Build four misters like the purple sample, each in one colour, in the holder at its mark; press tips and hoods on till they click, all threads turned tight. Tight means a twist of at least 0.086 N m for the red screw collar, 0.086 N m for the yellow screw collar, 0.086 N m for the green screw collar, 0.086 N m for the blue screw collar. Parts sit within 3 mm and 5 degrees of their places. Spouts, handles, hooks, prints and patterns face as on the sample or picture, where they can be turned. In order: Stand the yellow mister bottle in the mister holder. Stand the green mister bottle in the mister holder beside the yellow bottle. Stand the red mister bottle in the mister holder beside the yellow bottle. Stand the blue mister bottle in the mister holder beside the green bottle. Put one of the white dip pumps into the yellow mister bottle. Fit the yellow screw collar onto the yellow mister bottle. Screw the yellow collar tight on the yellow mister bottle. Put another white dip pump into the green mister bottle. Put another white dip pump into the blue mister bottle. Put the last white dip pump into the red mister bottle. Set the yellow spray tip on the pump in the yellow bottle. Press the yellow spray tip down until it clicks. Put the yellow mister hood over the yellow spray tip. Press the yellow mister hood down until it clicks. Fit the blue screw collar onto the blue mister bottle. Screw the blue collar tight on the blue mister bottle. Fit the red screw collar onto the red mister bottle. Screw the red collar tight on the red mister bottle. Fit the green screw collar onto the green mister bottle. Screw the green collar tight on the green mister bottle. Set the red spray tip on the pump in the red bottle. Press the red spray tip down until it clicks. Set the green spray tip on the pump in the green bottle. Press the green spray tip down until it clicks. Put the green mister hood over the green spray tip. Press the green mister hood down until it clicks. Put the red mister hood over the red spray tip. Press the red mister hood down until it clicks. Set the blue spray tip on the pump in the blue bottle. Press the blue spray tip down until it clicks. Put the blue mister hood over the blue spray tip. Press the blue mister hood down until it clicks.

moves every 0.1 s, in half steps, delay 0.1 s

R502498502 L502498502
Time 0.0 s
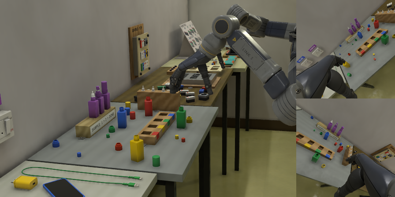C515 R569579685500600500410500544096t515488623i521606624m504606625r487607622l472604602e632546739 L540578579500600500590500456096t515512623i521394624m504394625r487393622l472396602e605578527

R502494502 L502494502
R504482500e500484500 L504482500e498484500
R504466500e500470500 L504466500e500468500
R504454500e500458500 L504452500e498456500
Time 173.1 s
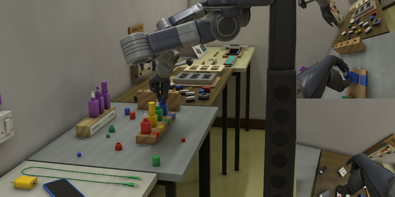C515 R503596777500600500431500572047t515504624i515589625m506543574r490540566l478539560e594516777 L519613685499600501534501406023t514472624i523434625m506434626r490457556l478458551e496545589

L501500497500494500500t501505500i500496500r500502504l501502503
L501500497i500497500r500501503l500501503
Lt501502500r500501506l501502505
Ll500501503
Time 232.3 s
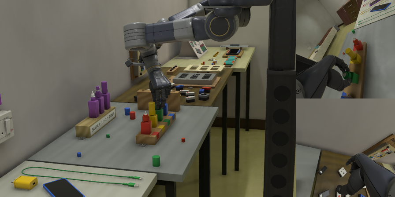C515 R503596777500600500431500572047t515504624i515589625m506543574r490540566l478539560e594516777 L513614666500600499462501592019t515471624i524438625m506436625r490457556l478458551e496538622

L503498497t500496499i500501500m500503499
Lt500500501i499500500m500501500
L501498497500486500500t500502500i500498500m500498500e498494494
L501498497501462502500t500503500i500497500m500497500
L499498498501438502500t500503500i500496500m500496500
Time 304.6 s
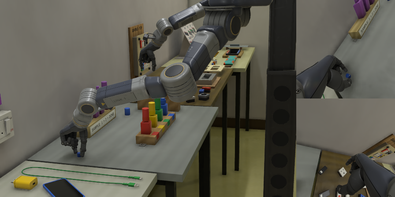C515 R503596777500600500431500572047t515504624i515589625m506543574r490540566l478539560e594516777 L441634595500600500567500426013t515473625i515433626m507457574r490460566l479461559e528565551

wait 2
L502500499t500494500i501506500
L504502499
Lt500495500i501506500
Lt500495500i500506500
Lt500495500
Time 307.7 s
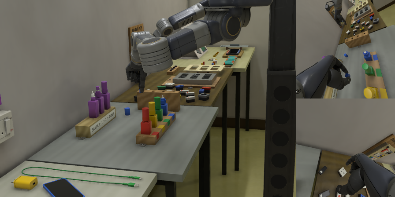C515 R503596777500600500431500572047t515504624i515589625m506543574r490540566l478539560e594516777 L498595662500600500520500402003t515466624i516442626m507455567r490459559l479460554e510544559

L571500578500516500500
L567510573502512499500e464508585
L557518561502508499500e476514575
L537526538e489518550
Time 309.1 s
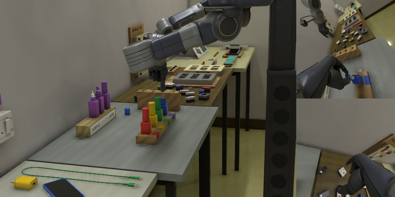C515 R503596777500600500431500572047t515504624i515589625m506543574r490540566l478539560e594516777 L519601685501600500507500400003t515466624i516442626m507455567r490459559l479460554e499549583

hold
L501500496
hold
hold
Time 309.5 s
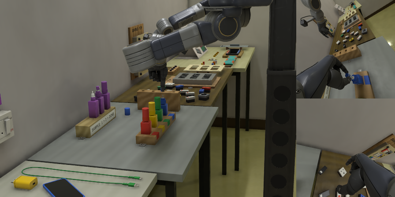C515 R503596777500600500431500572047t515504624i515589625m506543574r490540566l478539560e594516777 L518601685500600500507500400003t516466624i516442626m507455567r490458559l479460554e499549583

hold
L501508497500504500500
L501518497
L501522497500502500500t500494499
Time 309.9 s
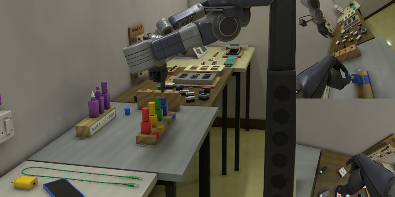C515 R503596777500600500431500572047t515504624i515589625m506543574r490540566l478539560e594516777 L518602685501600500506500400003t516466624i516442626m507455567r490458559l479460554e499550583

L501518497
L503514497
L501510497
hold
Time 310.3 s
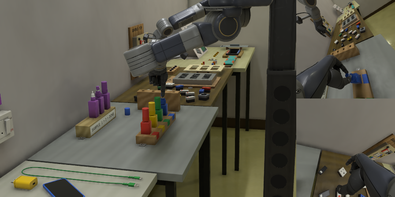C515 R503596777500600500431500572047t515504624i515589625m506543574r490540566l478539560e594516777 L519606685501600500505500400003t516466625i516442626m507455567r490458559l479460554e500552583

hold
hold
hold
L502500499
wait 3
Lt500497499i501503499
Lt500499500i500501500
Lt500501500i500498500
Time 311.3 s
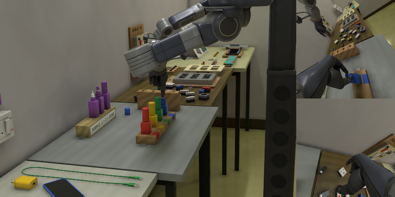C515 R503596777500600500431500572047t515504624i515589625m506543574r490540566l478539560e594516777 L519606685501600500505500400003t516467625i516442626m507455567r490458559l479460554e500552583

Lt500503500i499497500
Lt500504500i499496500
Lt500505500i499494500m500500502r500500502l500500501
Lt500503500r500500503l500501503
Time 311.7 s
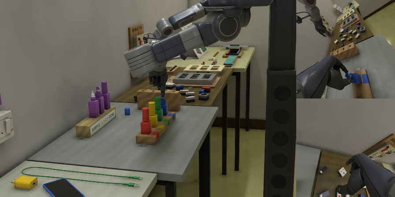C515 R503596777500600500431500572047t515504624i515589625m506543574r490540566l478539560e594516777 L518606685501600500505500400008t515470625i515439626m507455567r490458559l479460554e500552583

Lr500500504l500501504
Lt500499500i500499500m499500502l500501504
Lr500500502
L501494497m500500502r500500502
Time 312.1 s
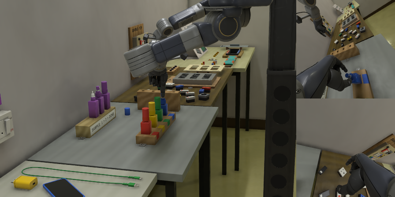C515 R503596777500600500431500572047t515504624i515589625m506543574r490540566l478539560e594516777 L519606685501600500505500400012t515472625i515434626m507455569r490459563l478461558e500552583

L501482497m500500502
L501476497m500500502r500501501
L504480499m500500502r500501501l501500501
L504486499
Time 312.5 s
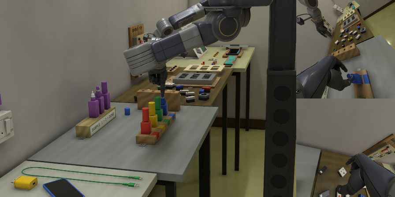C515 R503596777500600500431500572047t515504624i515589625m506543574r490540566l478539560e594516777 L518603685501600500505500400012t515472625i515434626m506456572r490459565l478461559e499551583

Lm500500501r500500501
Lm500501501
hold
hold
L499500496t500493500i501507500m500500501
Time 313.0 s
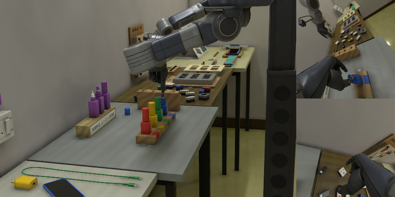C515 R503596777500600500431500572047t515504624i515589625m506543574r490540566l478539560e594516777 L519602685501600500505500400011t515472625i515434626m506456574r490459566l479461560e499550583

L497502497
Lt500493499i501507499
Lt500494499i501507499
Lt499495500
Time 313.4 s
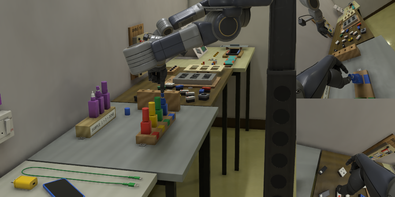C515 R503596777500600500431500572047t515504624i515589625m506543574r490540566l478539560e594516777 L518602685501600500505500400001t515465625i516441626m506457574r490459566l479461560e499550583

L501500497i500504500
L501504497t500496500i500504500
L501508497t500496500i500504500
L501512497t501493498i501505498m500500499l500500499
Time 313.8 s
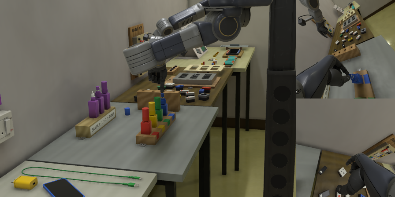C515 R503596777500600500431500572047t515504624i515589625m506543574r490540566l478539560e594516777 L518603685501600500505500400000t515460625i516446626m506456574r490459566l479461560e499551583

L502512499t501485495i502513495m500500497r500500497l500500498
L501514497t503477491i504520491l500500497
L501520497t503477490i504520490m500500497r500500497
L501524496m500500497r500500497l501499497
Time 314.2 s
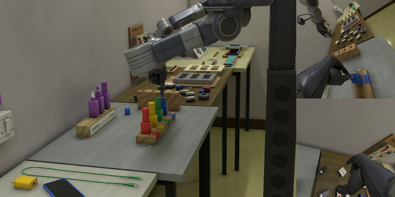C515 R504596777500600500431500572047t515504624i515589625m506543574r490540566l478539560e594516777 L518604685500600501505501400000t514457624i517448625m506456572r490459564l479461558e500552583

L503526495m500500497
L503526495i504520491m500500497r500500497l501499498e500502500
Lm500500497r500500497l500500498e501504502
Lm500500497l500500498
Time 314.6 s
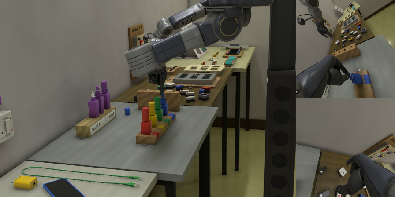C515 R504596776500600500431500572047t515504624i515589625m506543574r490540566l478539560e593516777 L518604685500600501505501400000t512456624i517448625m506456568r491459560l479460555e500552582

Lm500500497r499499497l500500498
Lm500500497l500499498
Lm500499498
L503528495m500499498r500499499l500499499
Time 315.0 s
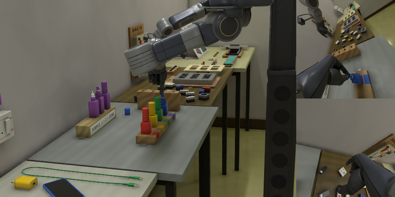C515 R504596776500600500431500572047t515504624i515589625m506543574r490540566l478539560e593516777 L518604685500600501505501400000t512456624i517448625m507456564r490459557l479459552e500552582

L503532495r500498499
L503536495
L503540495
L503542495
hold
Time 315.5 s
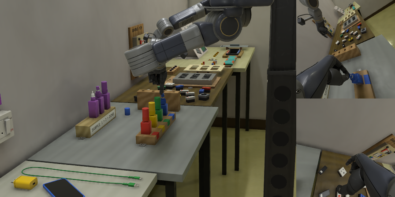C515 R504596776500600500431500572047t515504624i515589625m506543574r490540566l478539560e593516777 L518604685500600502505502400000t512457624i517449625m507455563r490457556l478458551e500552582

hold
L503536495
L503532495
L503526495
L503522495
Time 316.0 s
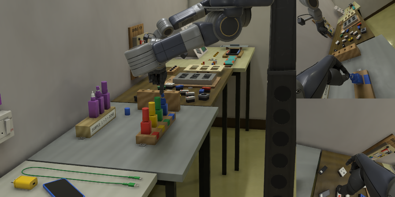C515 R504596776500600500431500572047t515504624i515589625m506543574r490540566l478539560e593516777 L518604685500600501505501400000t512457624i517449625m507455563r490457556l478458551e500552582

L503516495
L503512495
L503506497
L503500497
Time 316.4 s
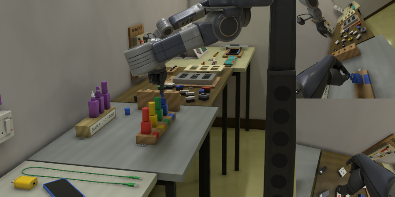C515 R503596777500600500431500572047t515504624i515589625m506543574r490540566l478539560e594516777 L518604685500600501505501400000t512457624i517448625m507455563r490457556l478458551e500552583

L503496497
L503492497
L503488497t504485494i503514494
L503488497t504484494i503515494
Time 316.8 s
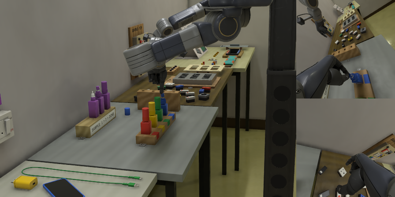C515 R503596777500600500431500572047t515504624i515589625m506543574r490540566l478539560e594516777 L518603685501600500505500400000t513457624i517448625m507455563r490457556l478458551e500551583

L501492497t504482493i503518492
Lt503480492i501519491
Lt504479491i502521490
Lt505478491
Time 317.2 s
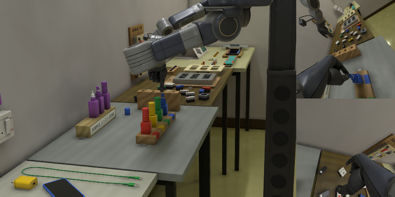C515 R503596777500600500431500572047t515504624i515589625m506543574r490540566l478539560e594516777 L518602685501600500505500400000t513457624i517448625m507455563r490457556l478458551e499550583

hold
Lt504487495i503512495m500499498r500499498l500499498
L502498499t504492497i502507497m500500498l500500499
L497486503t503500498i500500499m500501501r500501501l500501501
L486474509500498500500t501514500i497488501m500503507r500503506l501502505e491478511
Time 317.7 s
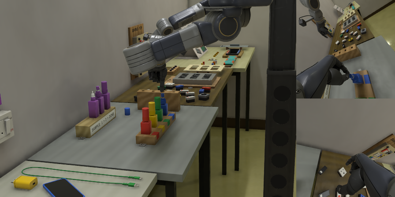C515 R503596777500600500431500572047t515504624i515589625m506543574r490540566l478539560e594516777 L518601685501600500505500400000t514457624i518447625m507455561r490456554l478458550e499550583

L464474526500490500500t501523500i498479501m500501511r500503510l501502508e487478525
L443484544500482500500t500521501i498480501e487488540
L427498555500476500500t500512500m500499505e490500547
L422512557501474502500i499497499m500500503r500500502l500500502e492502553
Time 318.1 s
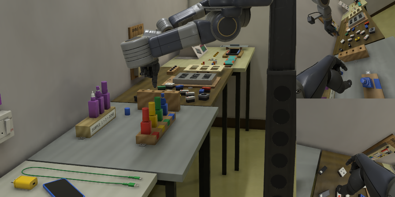C515 R503596777500600500431500572047t515504624i515589625m506543574r490540566l478539560e594516777 L508597692501600499515499401022t514478624i516427626m507457572r490460564l479460558e497547588

L422522557501472502500e495506556
L423530556501472502500r500500501e498512559
L429542552501472502500t500499500e502518560
L434552549503472501500i500501500e506522559
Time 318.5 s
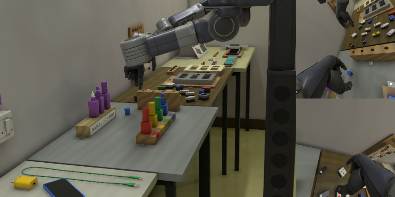C515 R503596777500600500431500572047t515504624i515589625m506543574r490540566l478539560e594516777 L491603705501600499535499406024t514481624i515426625m507457574r490460566l478461559e496548601

L442564542503472501500
L453576532501476502500
L474570517501484502500
L491554505
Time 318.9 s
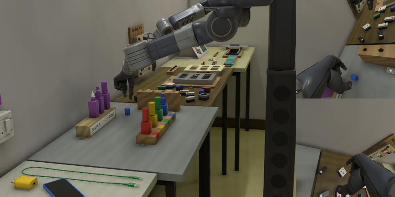C515 R503596777500600500431500572047t515504624i515589625m506543574r490540566l478539560e594516777 L479617714501600499551499414023t515479624i515427626m507457574r490460566l478461559e498553613

L497530499501498502500
L501510497
hold
hold
